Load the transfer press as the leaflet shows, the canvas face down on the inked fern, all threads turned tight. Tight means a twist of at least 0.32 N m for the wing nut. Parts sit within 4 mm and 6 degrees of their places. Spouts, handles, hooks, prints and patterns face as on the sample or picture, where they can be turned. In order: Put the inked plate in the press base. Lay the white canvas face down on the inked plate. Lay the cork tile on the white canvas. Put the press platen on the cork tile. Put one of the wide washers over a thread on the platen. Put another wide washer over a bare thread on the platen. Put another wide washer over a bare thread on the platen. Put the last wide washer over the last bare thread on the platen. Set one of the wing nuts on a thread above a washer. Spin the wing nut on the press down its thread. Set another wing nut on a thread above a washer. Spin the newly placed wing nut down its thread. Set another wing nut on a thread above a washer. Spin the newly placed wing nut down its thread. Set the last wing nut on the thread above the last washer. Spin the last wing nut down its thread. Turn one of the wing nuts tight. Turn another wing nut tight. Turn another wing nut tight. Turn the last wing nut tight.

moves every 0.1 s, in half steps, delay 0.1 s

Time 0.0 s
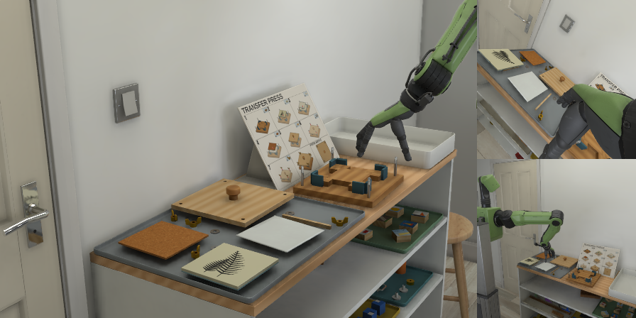C518 R581635673500600500408500540096t515488623i521606624m504606625r487607622e649534688

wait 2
Ri501500500r500489501
Ri502500500m501500500r500458494
Ri502500500m502500500r502437467
Rm502500500r503451448
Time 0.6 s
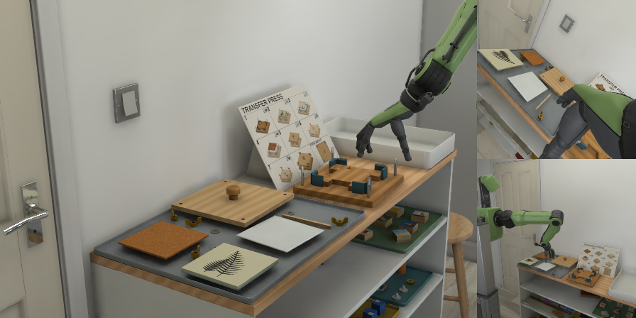C518 R581635673500600500408500540096t515488623i523605624m505606625r489549601e649534688

Rr502479458
Rr501497480
Rr500499493
Rt500501500i500498501m500499500r500500495
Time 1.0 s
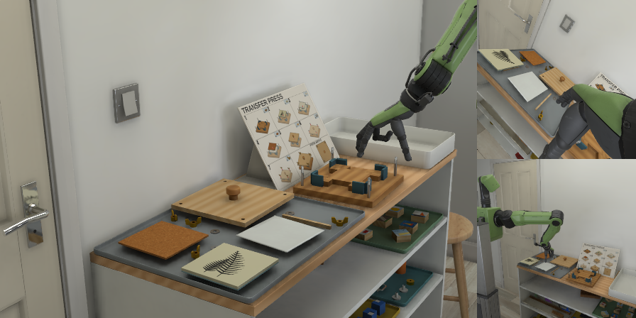C518 R581635673500600500408500540096t515488623i523605624m506606625r490539569e649534688

R502498493499502503500t500509501i500488501m500491500
R503494482496506508500t500511501i500486501m500488500
R502488480495514512500t500514501i501489500m500488500
R499482484495524516500t500512500i501490500m500488500
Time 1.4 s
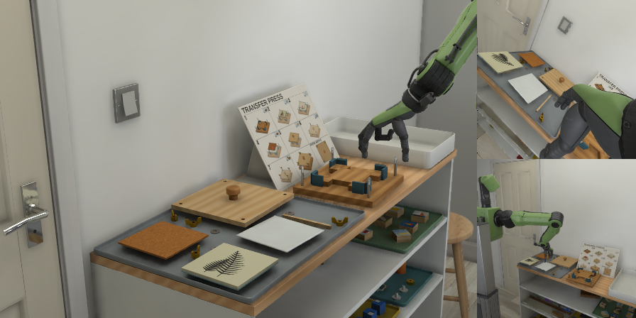C518 R581634670495600498410497544078t515500624i523591626m506595625r490540566e655538687

R495480491492534521500t500512500i500489500m500488500
R491480497491540524500t500513500i500489500m500488500
R488480502489544526500t500512500i500489500m500488500
R484480503487548527500t500510500i500495500m500489500
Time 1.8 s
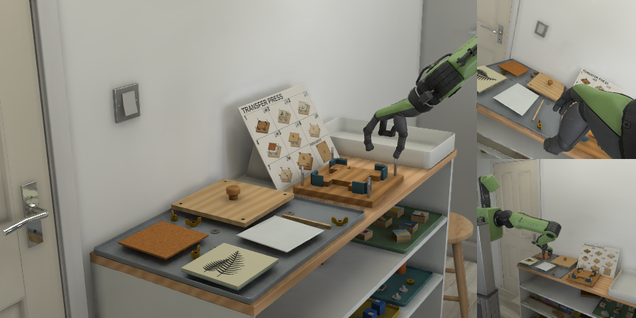C518 R579629669478597495428487568048t515515624i524578626m506579625r490540566e670554679

R484484503483548526500t500502500i500494500m500495500
R482488501480548525500t500502500m500496500
R475490501480550525500t500499500i500499500m500499500
R472490498477550526500t500508499i499496499m500495499r500500499
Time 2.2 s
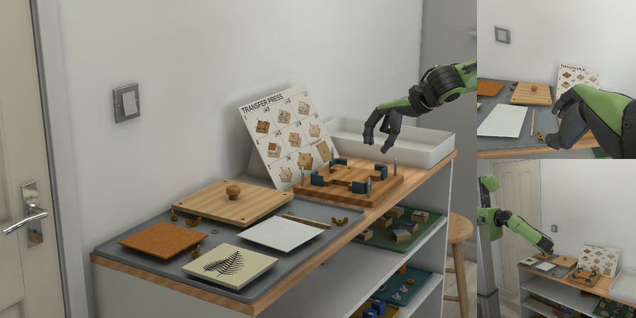C518 R574626670458590494459487590038t515519624i524572626m506572625r490540566e677578665

R467492494474548525500t500503500i500499500m500499500r500501500
R462496491470548524500t500506499i500496499m500497499r500500499
R455498484465546523500t500499500i500501500m500501500r500500501
R450498480463544522500i500501500
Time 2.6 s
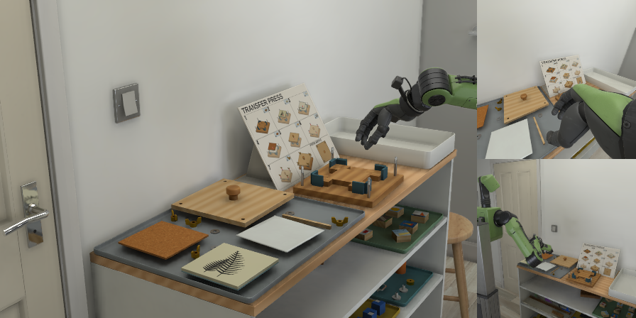C518 R566625667440580493494504600030t515524624i524570625m506570625r490540566e669602647

R441498472460542519500
R432496464455540518500
R423494455450538515500
R414492445446536515500
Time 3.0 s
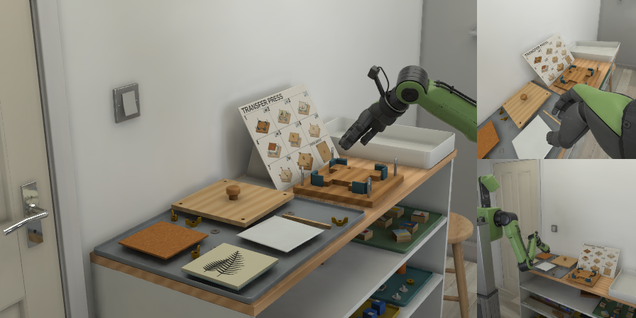C518 R551623660428568489521537590033t515523624i524571625m506571625r490540567e644618630

R407488435444530509500
R404484427445526504500
R407478430449520499500
R417478442456518495500
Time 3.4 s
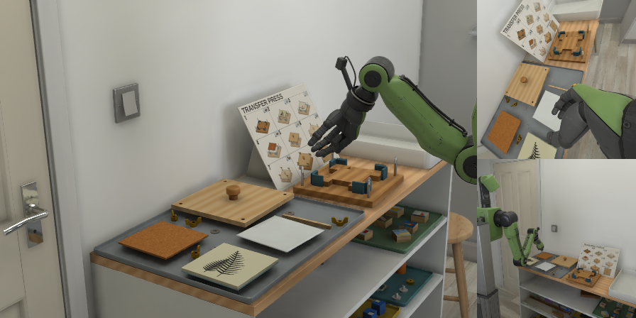C518 R531620645422558479535569563033t515523624i524571625m506571625r490540567e613620616

R443484472471514494500
R473498506487512493500
R493504519498508494500
R502502512
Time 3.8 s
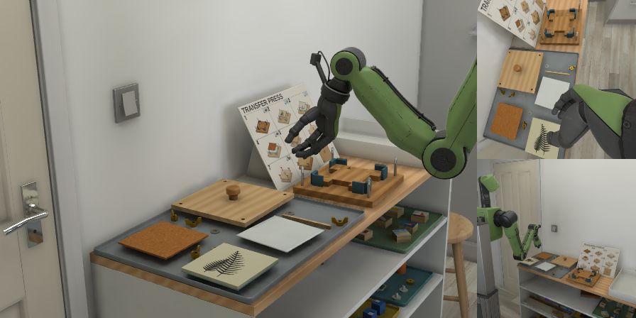C518 R523619644422559478544575550034t515523624i524571625m506571625r490540567e602616616

hold
R500500500500500500500
hold
B500500506
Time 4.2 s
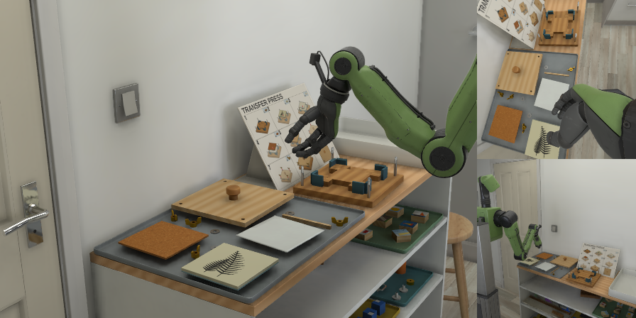C518 R523619644423560479544575550034t515523624i524571625m506571625r490540567e602616616

B500500521
R499500498 B500500540
R497500497 B500500552
B500500552
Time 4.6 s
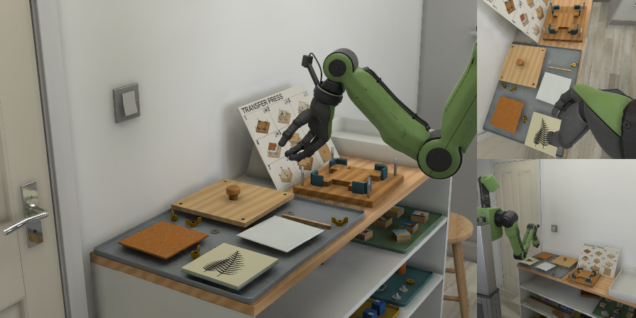C518 R516619633425559471538575554034t515523624i524571625m506571625r490540567e596616613

B500500541
B500500522
hold
R503498503
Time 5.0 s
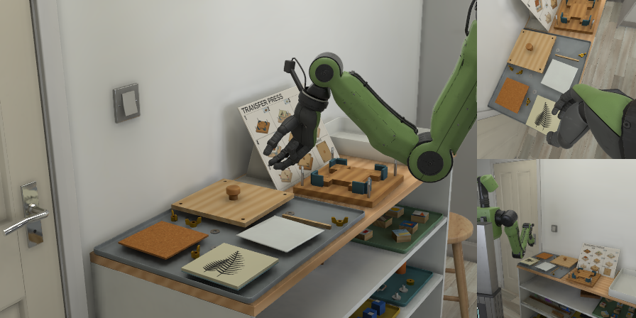C518 R510619623428560465534575557034t515523624i524571625m506571625r490540567e592616610

hold
hold
hold
hold
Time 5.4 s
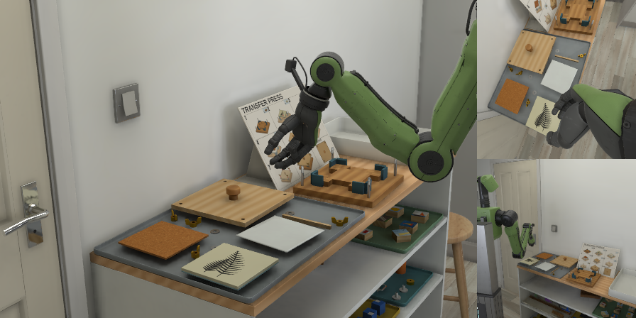C518 R510618624427560466534575557034t515523624i524571625m506571625r490540567e592616610

hold
R500502500
R500510500e500510500
R500524500e500524500
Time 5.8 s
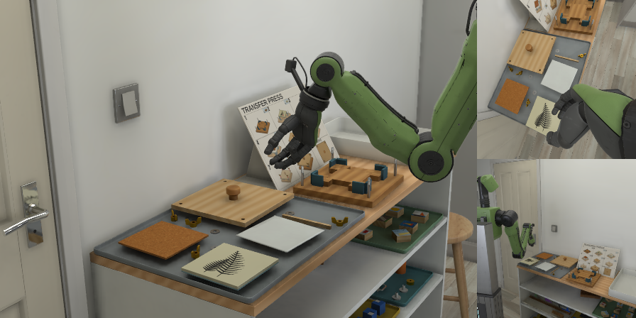C518 R510619624427559466534575557034t515523624i524571625m506571625r490540567e592617610

R500536500e500538500
R500548500e504544499
R500554500e508546498
R500548500e504544499
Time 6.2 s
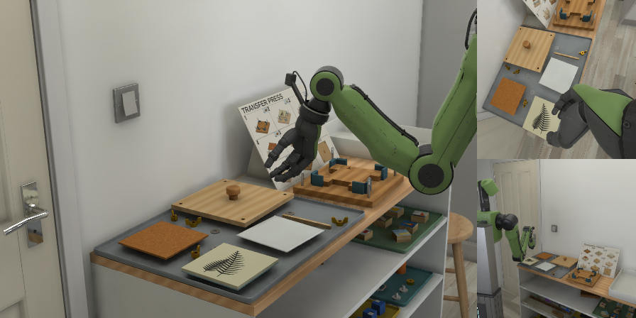C518 R510629624427560466534575557034t515523624i524571625m506571625r490540567e593626610

R500542500e500542500
R500538500e498542501
R500542500e500542500
R500540500e500542500
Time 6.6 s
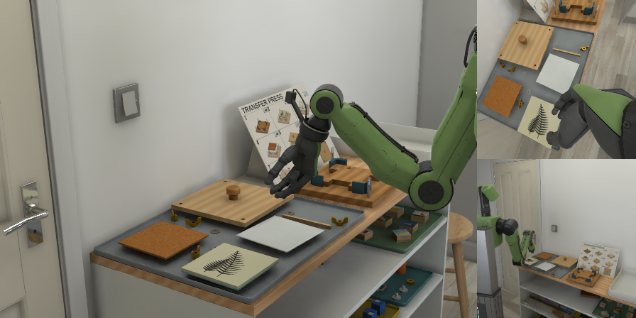C518 R510638624427559466534575557034t515523624i524571625m506571625r490540567e593635610

R500540500e500542500
R500540500e500542500
R500542500e500542500
R500534500e494540502
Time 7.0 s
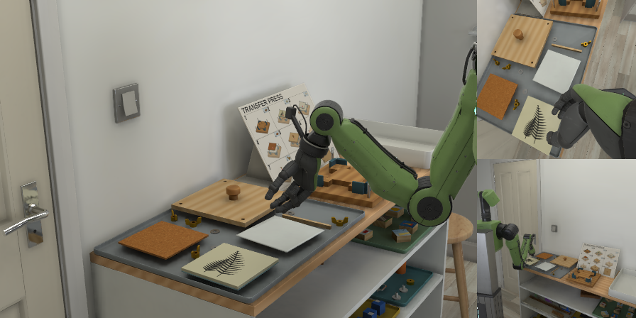C518 R510647624427559466534575557034t515523624i524571625m506571625r490540567e593644610

R500520500e492530502
hold
hold
hold
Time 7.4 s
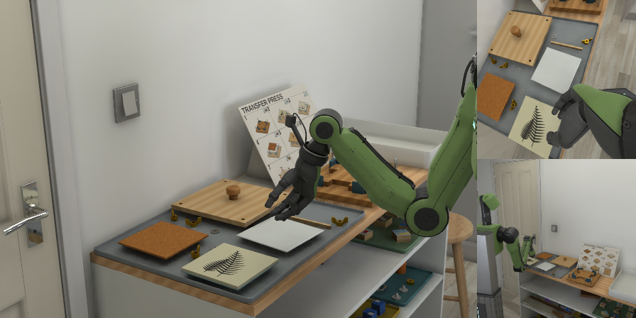C518 R510649624427559466534575557034t515523624i524571625m506571625r490540567e592647610

hold
hold
R487502506501496497500
R474506512505494494500
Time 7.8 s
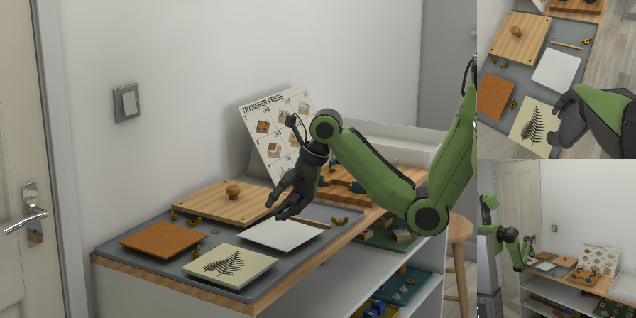C518 R509650624428560465534574558034t515523624i524571625m506571625r490540567e591647610

R464514519505490488500
R458526521505488482500
R459536523504488478500
R462542524501488475500
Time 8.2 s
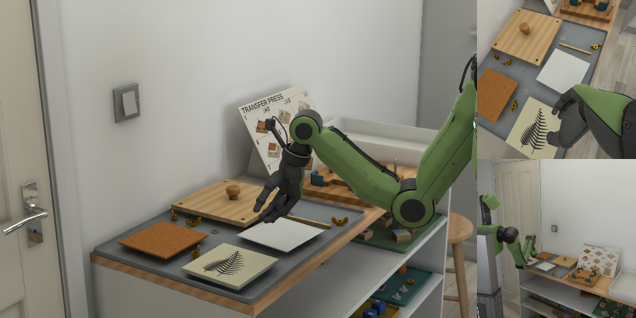C518 R502655628439569461538568562034t515523624i524571625m506571625r490540567e583642614

R466542525500488473500
R474542523498488473500
R483540520499490475500
R490536516498492480500
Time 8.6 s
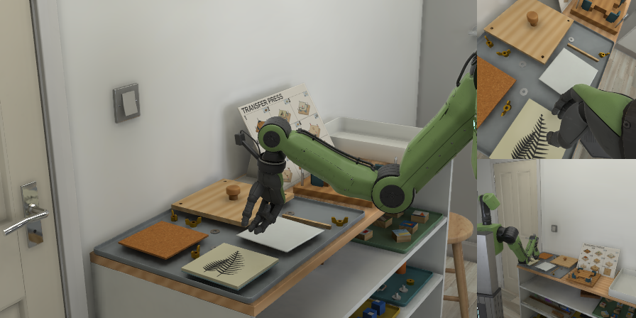C518 R496664633457579456545561565034t515523624i524571625m506571625r490540567e573635619

R495530510498496486500
R500524506499498490500
R501514504
R501504502499500498500
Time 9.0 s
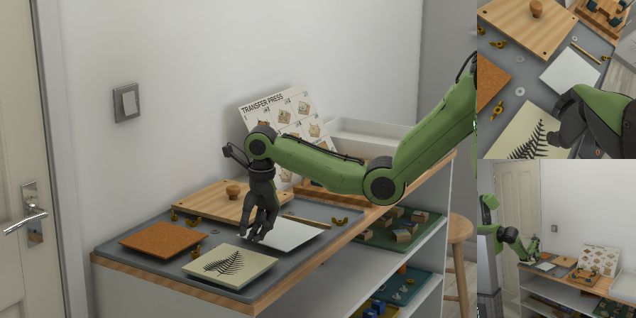C518 R496670634465582454548558566034t515523624i524571625m506571625r490540567e571633620

hold
hold
R502500499
hold
hold
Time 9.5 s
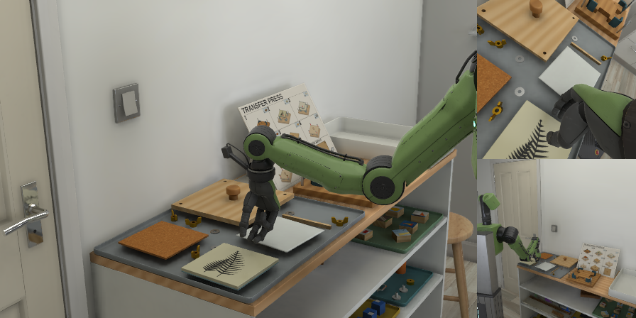C518 R496670634465582454548558566034t515523624i524571625m506571625r490540567e571633620

hold
hold
R499522498
R499540498
R499544498
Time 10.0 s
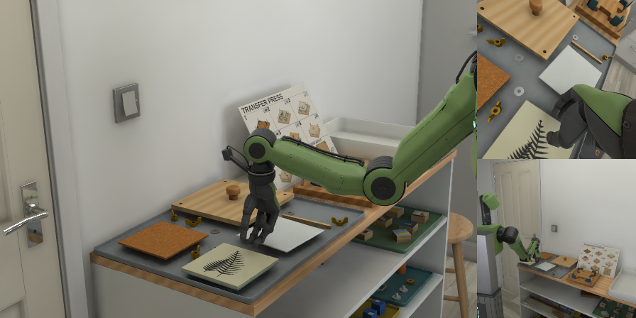C518 R496674634465582454549558566034t515523624i524571625m506571625r490540567e571633620

R497534499
R497524497
R496516493
R493508490498500501500
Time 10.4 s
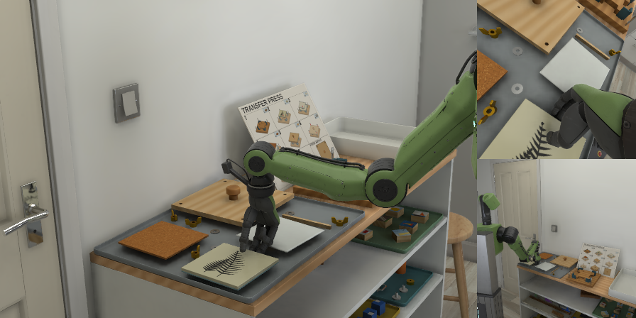C518 R496680633465581454548558565034t515523624i524571625m506571625r490540567e572634619

R492504488
hold
hold
hold
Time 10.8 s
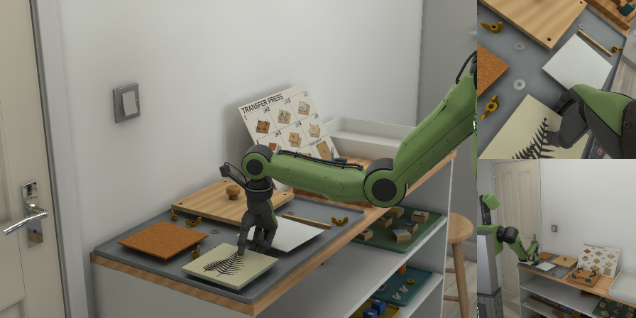C518 R495680631465581453548559565034t515523624i524571625m506571625r490540567e571633618

R500500500t500504500i500496500m500501500
hold
Rt500504500i500495500
R497500499t500503500i500501500
R497500499t500503501i500501500
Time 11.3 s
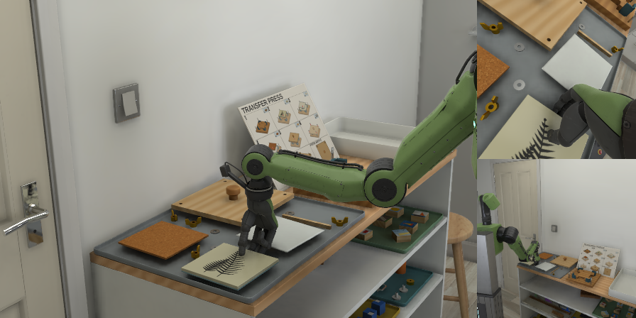C518 R495680632465581453548559565028t515527624i524569626m506572625r490540567e571633618

Rt500503500
Rt500501500
Rt500506498i500495499m500497499r500500499
Rr500500498
Rr500500497
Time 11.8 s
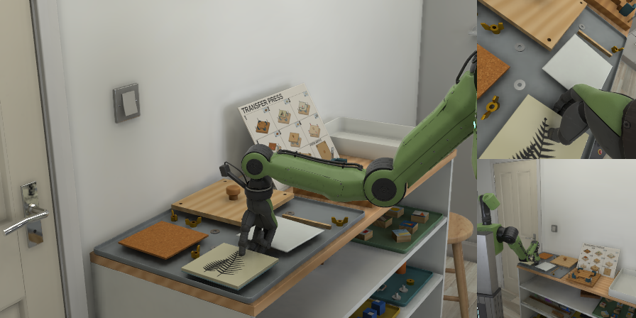C518 R494680632465581453548559565025t515530624i524570625m506571624r490540566e571633618

Ri499495499m500498500
hold
R499498498
R499492498
R499488498r500501499
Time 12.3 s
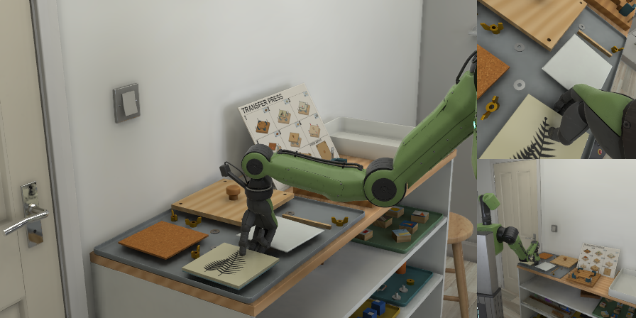C518 R495680632465581453548559565024t515531623i524570625m506570625r490540563e571633618

R499482498500500500500t501504499i500494499m500497499
R499478498t501505499i499493499m500496499
R497472499t501506499i499494499r500500499
R497466499t500502500i500497500m500498500
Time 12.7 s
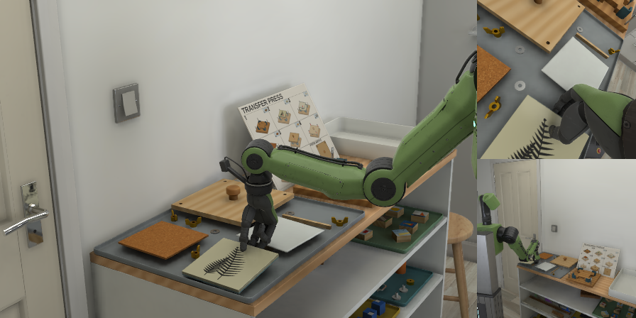C518 R494675631465581453548559565016t516535623i523565625m506568624r490541562e570633618

R500464500t500503499i500497499m500499500
R501458502501498504500t500504499i500496499m500498500
R503450501502498508500t500505499i500496499m500497499
R502448499504498511500t500505499i500496499m500497499r500500499
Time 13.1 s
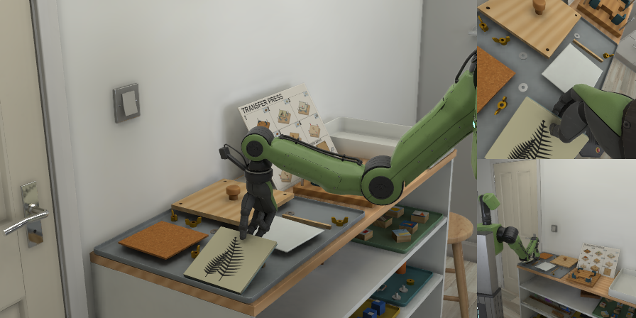C518 R494666632463580453546560566011t516539622i523563625m506565624r490541562e570632619

R502450499505500515500t500506498i499495499m500497499
R502454499505500517500t500506498i499494499m500497500
R504458499506498519500t501508497i499494498m500497499
R503456497504498520500t501509497i499493498m500496499r500500499
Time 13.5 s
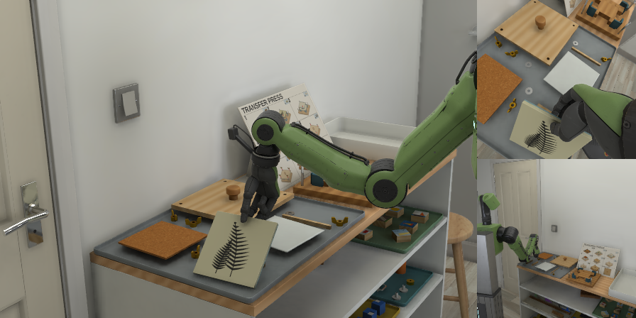C518 R494656632453577456538563568007t515540622i523562625m506562623r490541561e572635618

R503452497505500522500t502511496i499493498
R501452497504500520500t502512495i499493498m500496499r500501499
R501458497503500518500t502514495i499492498m500496499
R501472497502500512500t502515494i499492498m500495499r500501499
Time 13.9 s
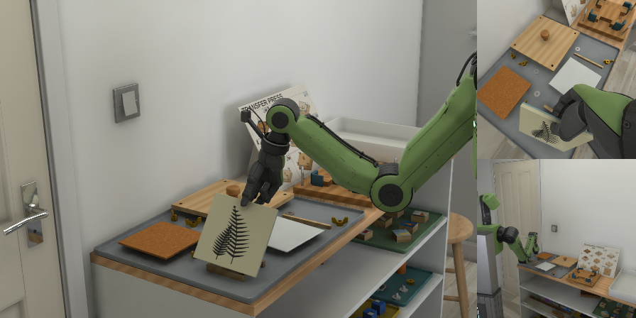C518 R495647632443571458529565570006t515540622i523560624m506562623r490542560e575637618

R501488497t503517493i499491497
Rt503518492i499490497m499493498r500500499
R499498498t504519492
Rt504521491i498489497m499492497r500500499
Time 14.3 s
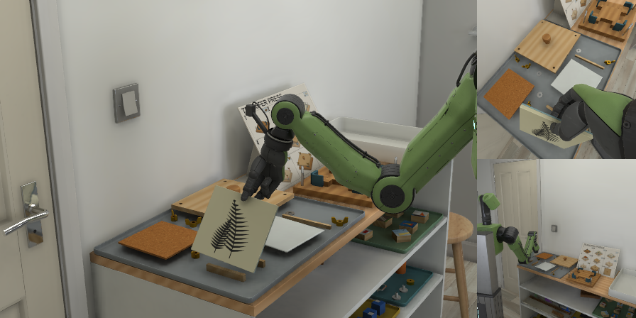C518 R495645632441570459528565571006t515540623i524560625m506561623r490542559e575637618

Rt504522490i498489496m500491497
Rt504523489i498487495
Rt505524488m500490496r500500499
R499498496t505526488i498487495
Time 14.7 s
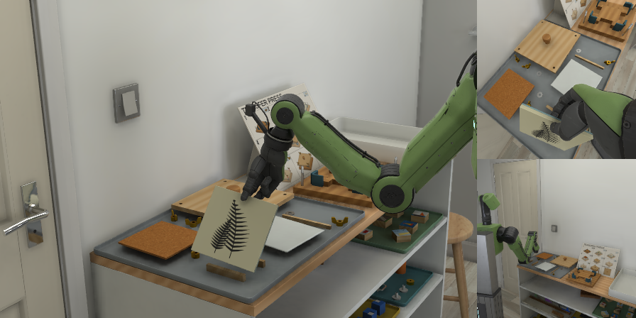C518 R495645632441570459528565571005t515540623i523560625m506561624r490542558e575637618

hold
Rt505528486i498486494m499489495r500501499
hold
R499498498t506529485i498484494m499487495
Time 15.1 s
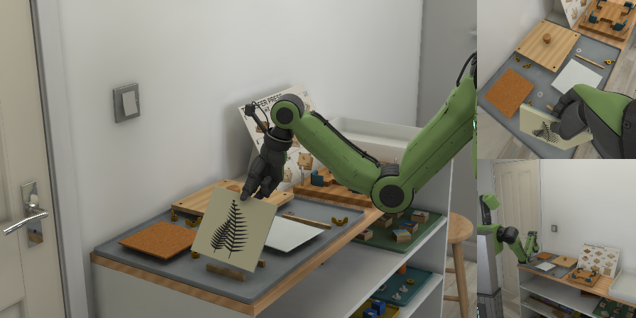C518 R494645631441570459528565570005t515541623i524560625m506561624r490543557e575637618

R488488495501496502500
R477478493501488502500
R468476485502478499500
R463478476503470495500
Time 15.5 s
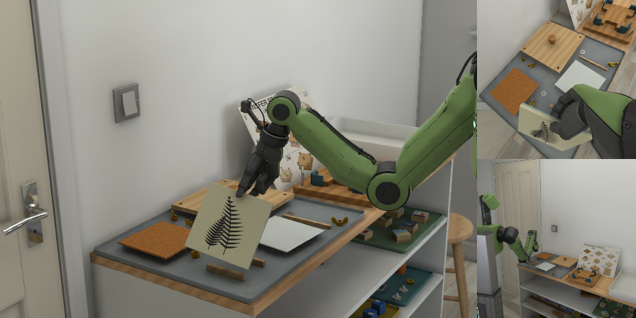C518 R490642630445570455522564573005t516540623i525559625m506561624r490543557e571634617

R461480470505462494500
R461480468504458492500
R462478466506452492500
R465478463506448492500t505530484r500500499
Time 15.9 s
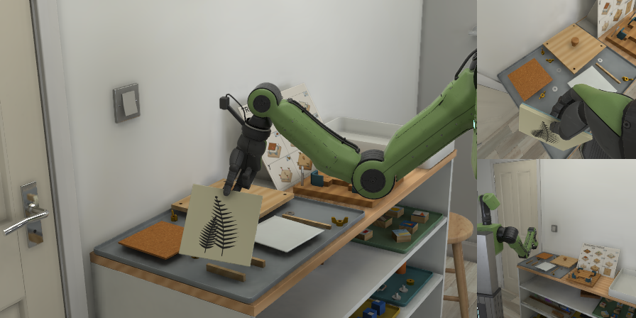C518 R483638623465575444502561580005t516540623i525559625m506561624r490543557e562625616

R470480463506446492500
R477482465505446490500
R481482466505446490500
R486484469506446492500
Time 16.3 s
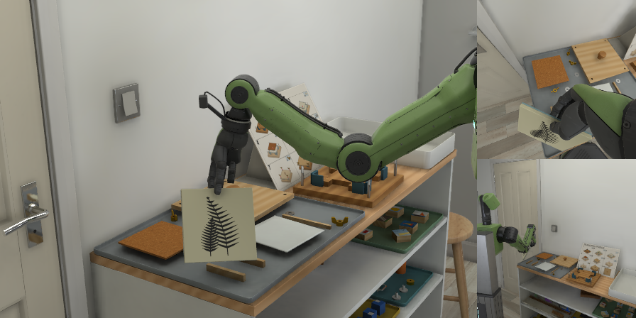C518 R478635616495579439475558578005t516540623i525559625m506561624r490543556e553615614

R489484472506446492500
R493484471503446491500
R497482471503446491500
R502484474503446491500
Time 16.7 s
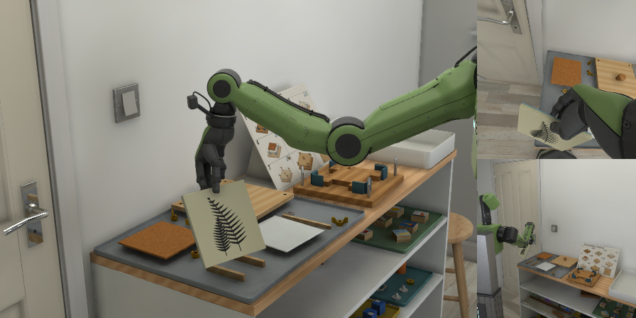C518 R478631610524581446450558564005t516540623i525559625m506561624r490543556e548605612

R505484475501446491500t506530484i496484494
R507484477501446489500
R510484478501444489500
R511484480499446490500
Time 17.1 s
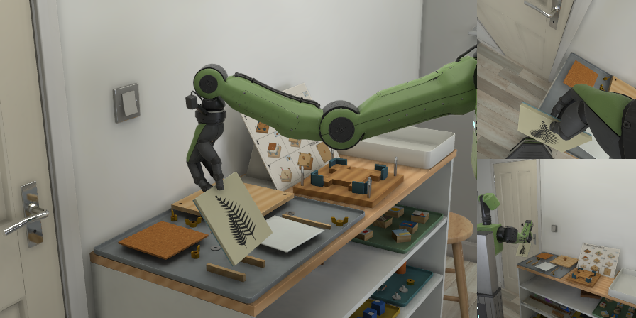C518 R481628606551578464431562537005t516541623i524560625m506561624r490543556e544595610

R513482481499446490500
R513482481498446492500
R516482483498446492500
R516482485497448490500
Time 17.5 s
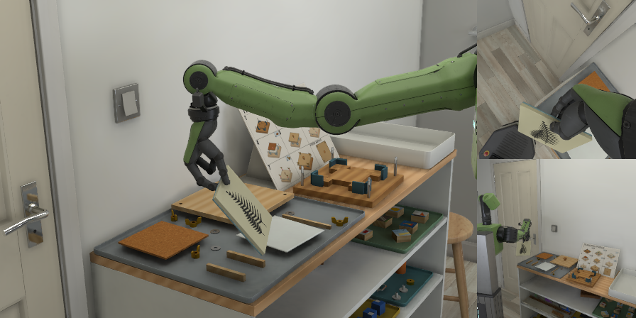C518 R483625603564575484426566512005t516541623i524560625m506561624r490543556e541587607

R514482485496452493500
R511486488496456495500
R510488491496462495500
R508488491497468497500
